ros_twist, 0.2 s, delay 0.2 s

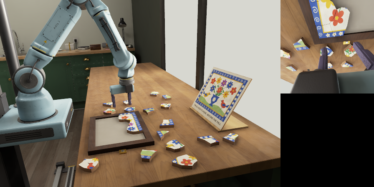R 467 -39 70, 1 0 -100, -100 -9 -1, 62. Base. Camera 358 -933 397, 18 94 -30, 98 -20 -5

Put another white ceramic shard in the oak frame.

twist: {linear: {x: 0.002, y: 0.195, z: 0.000}, angular: {x: -0.01, y: 0.01, z: 1.79}}
gripper: {position: 0.062}
cmd_vel: {linear: {x: 0.000, y: 0.000}, angular: {z: 0.00}}
